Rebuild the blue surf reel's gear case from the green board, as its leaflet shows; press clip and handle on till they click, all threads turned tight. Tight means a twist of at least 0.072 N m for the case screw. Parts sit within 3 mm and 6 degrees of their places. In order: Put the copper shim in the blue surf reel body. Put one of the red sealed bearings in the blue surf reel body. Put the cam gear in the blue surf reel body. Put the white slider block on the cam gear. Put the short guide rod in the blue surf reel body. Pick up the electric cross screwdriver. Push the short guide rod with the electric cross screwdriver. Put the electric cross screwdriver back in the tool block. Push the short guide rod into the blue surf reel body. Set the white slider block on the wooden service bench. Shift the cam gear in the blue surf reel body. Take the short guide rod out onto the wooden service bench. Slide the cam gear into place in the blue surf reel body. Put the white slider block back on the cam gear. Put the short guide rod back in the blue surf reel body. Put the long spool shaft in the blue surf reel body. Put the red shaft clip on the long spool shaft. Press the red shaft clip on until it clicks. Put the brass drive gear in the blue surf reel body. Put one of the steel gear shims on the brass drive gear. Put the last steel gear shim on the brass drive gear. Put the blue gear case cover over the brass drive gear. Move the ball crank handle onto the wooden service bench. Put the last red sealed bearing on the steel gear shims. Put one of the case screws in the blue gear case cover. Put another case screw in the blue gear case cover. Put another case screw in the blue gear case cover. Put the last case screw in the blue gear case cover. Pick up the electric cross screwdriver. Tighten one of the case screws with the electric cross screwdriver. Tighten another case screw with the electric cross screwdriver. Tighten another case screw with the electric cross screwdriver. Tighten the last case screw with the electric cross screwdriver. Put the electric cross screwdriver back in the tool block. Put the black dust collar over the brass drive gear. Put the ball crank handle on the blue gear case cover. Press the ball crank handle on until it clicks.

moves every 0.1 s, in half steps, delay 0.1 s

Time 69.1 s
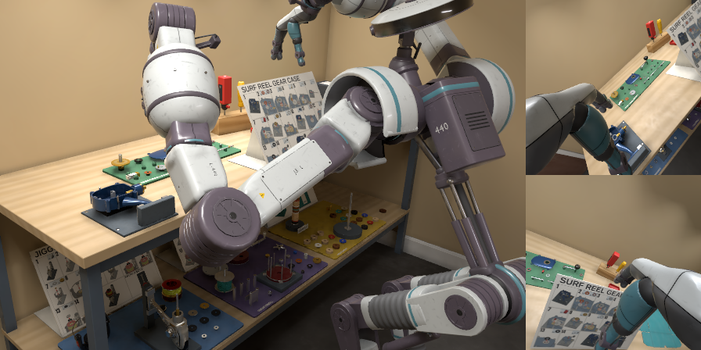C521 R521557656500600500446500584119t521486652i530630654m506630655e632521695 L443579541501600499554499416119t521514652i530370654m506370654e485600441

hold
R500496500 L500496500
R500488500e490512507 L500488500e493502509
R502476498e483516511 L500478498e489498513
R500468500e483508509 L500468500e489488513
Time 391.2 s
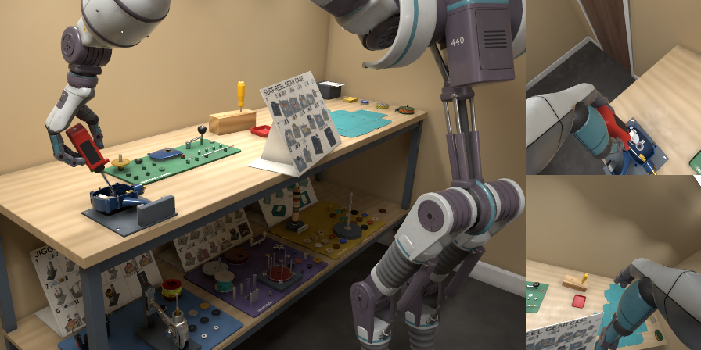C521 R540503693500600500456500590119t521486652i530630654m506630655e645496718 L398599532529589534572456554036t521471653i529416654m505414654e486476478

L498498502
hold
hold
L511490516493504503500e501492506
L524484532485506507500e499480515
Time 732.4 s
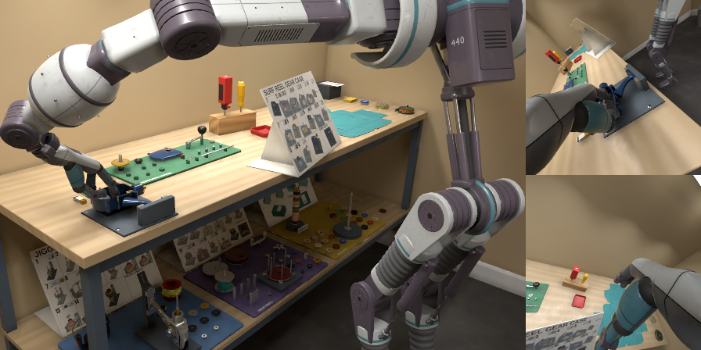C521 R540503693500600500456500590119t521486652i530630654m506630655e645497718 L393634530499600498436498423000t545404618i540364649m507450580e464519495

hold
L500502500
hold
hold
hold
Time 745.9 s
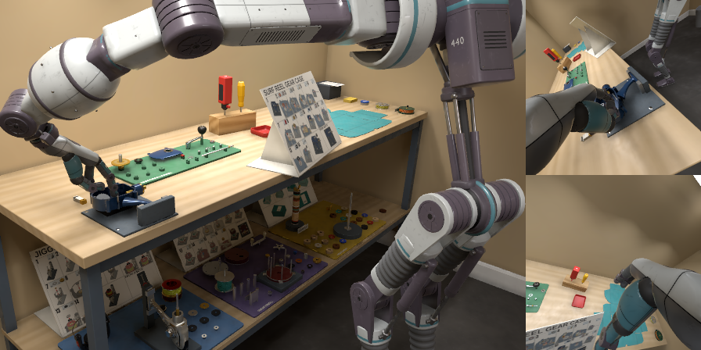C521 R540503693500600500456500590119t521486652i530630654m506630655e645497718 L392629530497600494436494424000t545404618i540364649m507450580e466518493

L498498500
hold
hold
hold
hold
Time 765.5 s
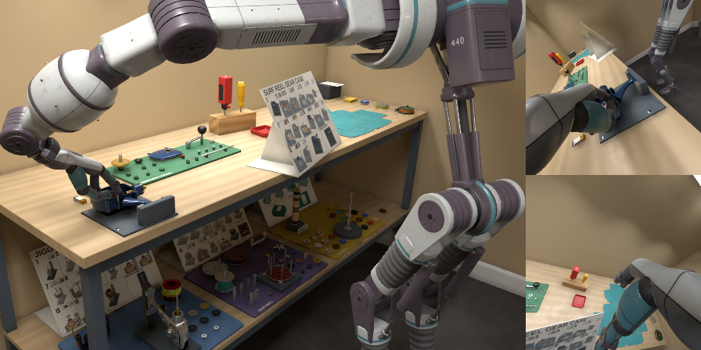C521 R540503693500600500456500590119t521486652i530630654m506630655e645497718 L396636531506600499436503423000t545404618i540364649m507450580e462521499

L500502500
hold
hold
hold
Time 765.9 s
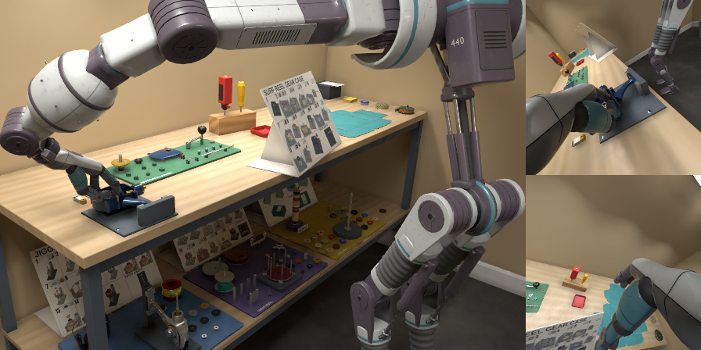C521 R540503693500600500456500590119t521486652i530630654m506630655e645497718 L396636531506600499436504423000t545404618i540364649m507450580e462521499

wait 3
Li499500500
L500502502
hold
L498502502
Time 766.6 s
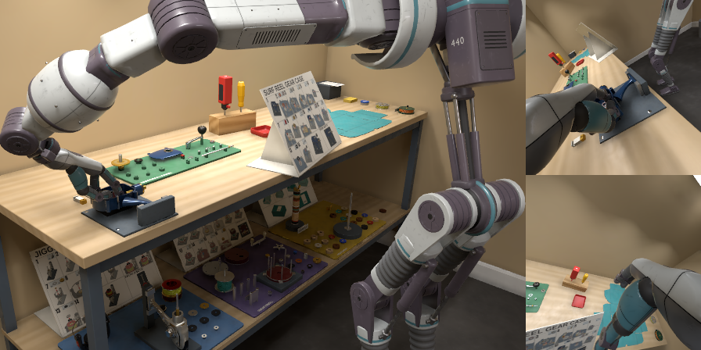C521 R540503693500600500456500590119t521486652i530630654m506630655e645497718 L396636531507600499436504423000t545404618i540364649m507450580e462521499

L496502503
Li500501501
hold
L500498500
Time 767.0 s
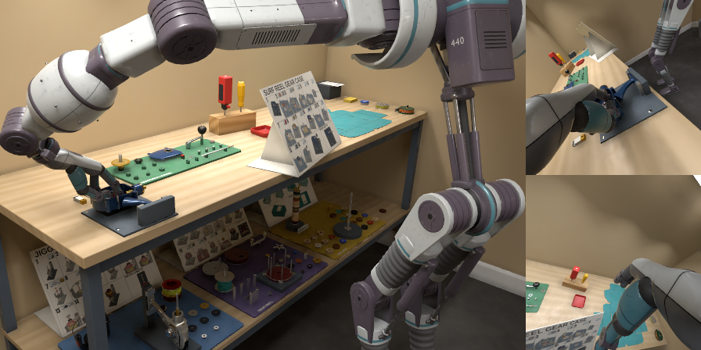C521 R540503693500600500456500590119t521486652i530630654m506630655e645497718 L396636531507600499436504423000t545404618i540363650m507450580e462521500

L500494498
L502494498
L504496497
L502500498i500500499
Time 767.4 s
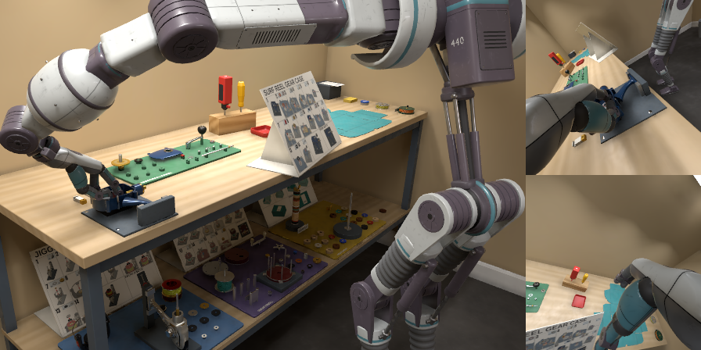C521 R540503693500600500456500590119t521486652i530630654m506630655e645497718 L396635531506600499436503423000t545404618i540364650m507450580e462521498

L500504498
L500506500
hold
hold
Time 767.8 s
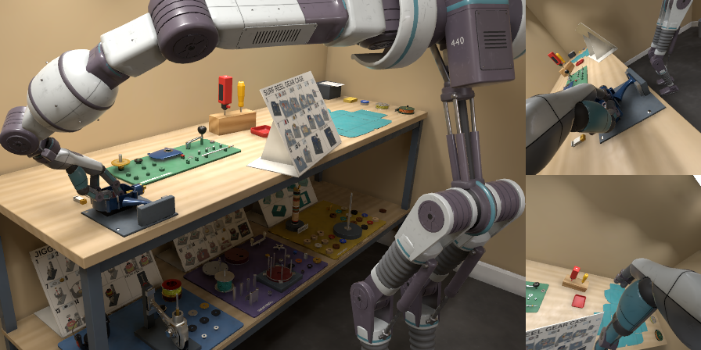C521 R540503693500600500456500590119t521486652i530630654m506630655e645497718 L396636531506600499436503423000t545404618i540364649m507450580e462521499

L500500502
L498502502i500500501
L496502503
L496502503
L497502505
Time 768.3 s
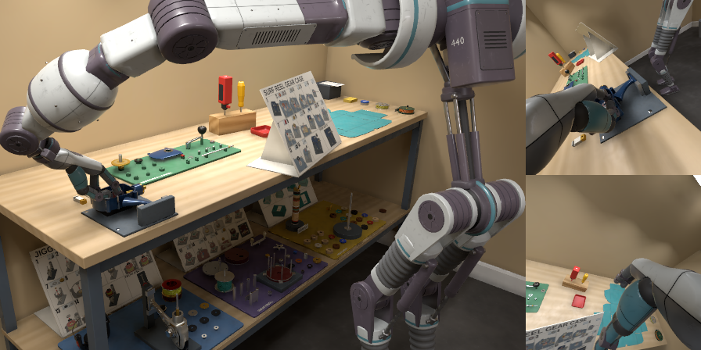C521 R540503693500600500456500590119t521486652i530630654m506630655e645497718 L396636531506600499436503423000t545404618i540364650m507450580e462521499

Li500500499
hold
L500498498
L500494498
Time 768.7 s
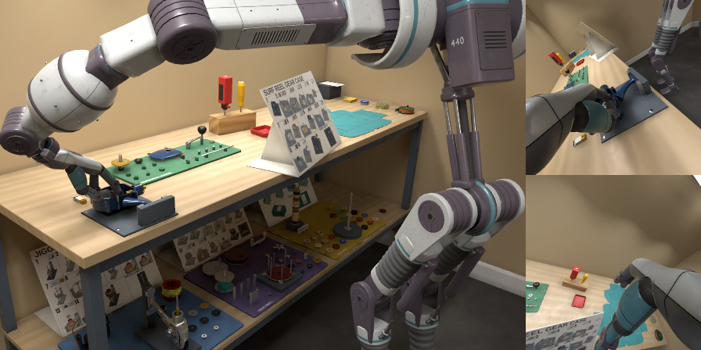C521 R540503693500600500456500590119t521486652i530630654m506630655e645497718 L396636532506600499436504423000t545404618i540363649m507450580e462521500

L502492498i500500501
L505496495
L505500495
L502504498i500501500
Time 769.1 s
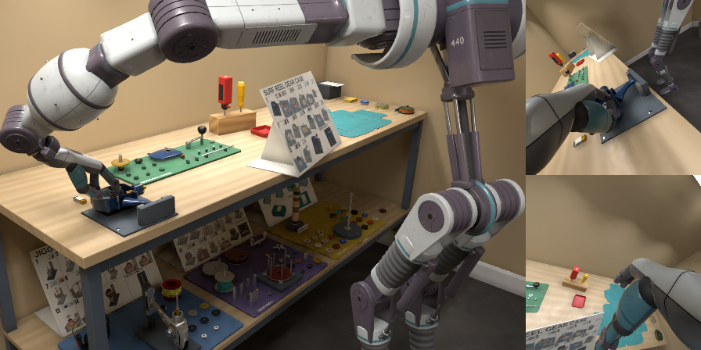C521 R540503693500600500456500590119t521486652i530630654m506630655e645497718 L396635531506600499436503423000t545404618i540363650m507450580e462521498

L500506500
hold
hold
L498500502
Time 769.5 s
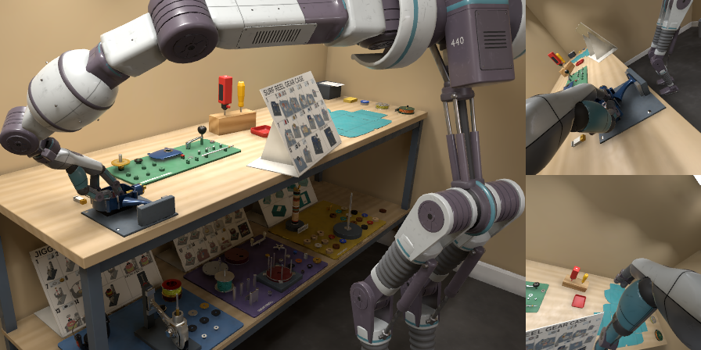C521 R540503693500600500456500590119t521486652i530630654m506630655e645497718 L396636531506600499436503423000t545404618i540364650m507450580e462521499

hold
L496502503
L494502503
L495502505
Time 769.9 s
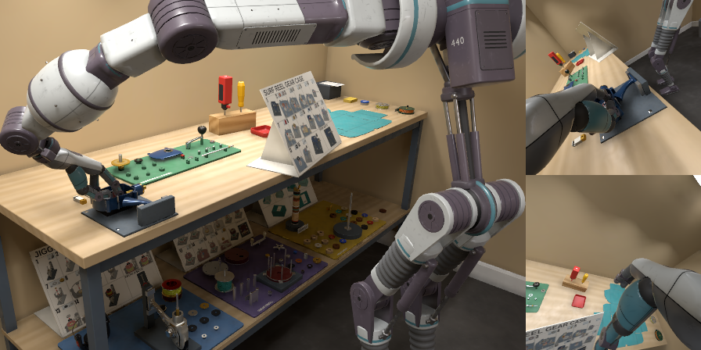C521 R540503693500600500456500590119t521486652i530630654m506630655e645497718 L396636531506600499436503423000t545404618i540364650m507450580e462521499

hold
L500500500
L500496500
L500492500
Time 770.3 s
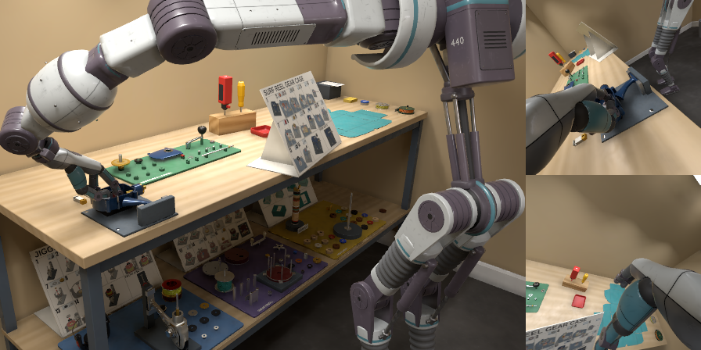C521 R540503693500600500456500590119t521486652i530630654m506630655e645497718 L395636532506600499436503423000t545404618i540364649m507450580e461522500

hold
hold
hold
L500498500
L500496500
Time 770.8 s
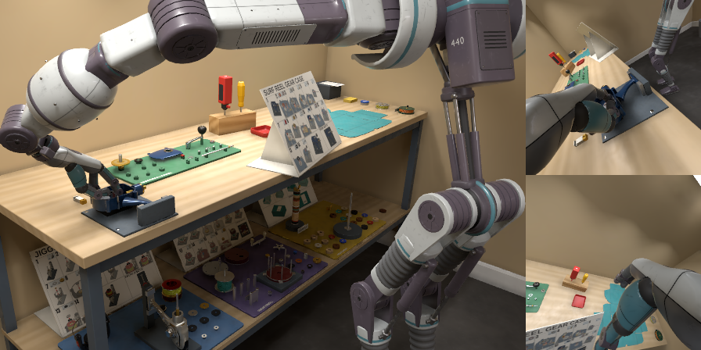C521 R540503693500600500456500590119t521486652i530630654m506630655e645497718 L395635532506600499436503423000t545404618i540364649m507450580e462521499

L500492498498500502500
L500488498497500505500
L498486498495500505500e510494480
L496486499495500505500e507498482
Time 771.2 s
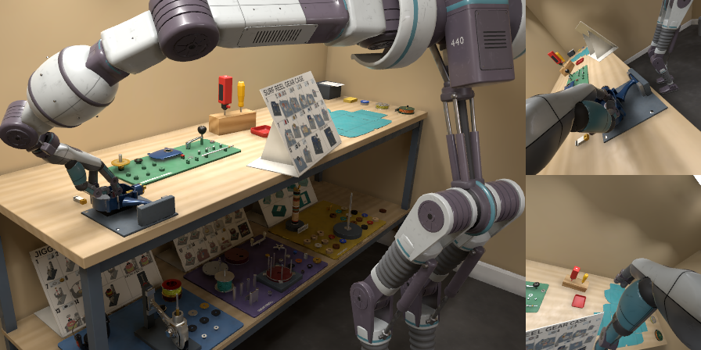C521 R540503693500600500456500590119t521486652i530630654m506630655e645497718 L395633531504600497436501423000t545404618i540364649m507450580e463520497

L493488495495500505500e508496486
L491490494497500505500e506494491
L492496491497502505500
L491494496497500505500
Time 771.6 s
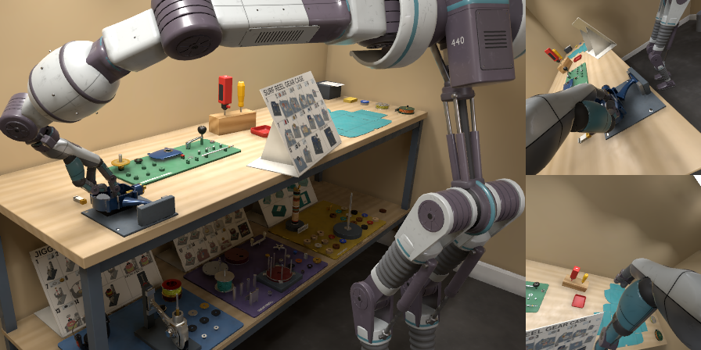C521 R540503693500600500456500590119t521486652i530630654m506630655e645497718 L393631530500600494436496423000t545404618i540364649m507450580e465519494

L493496497496500503500
L495498497
hold
L498500498
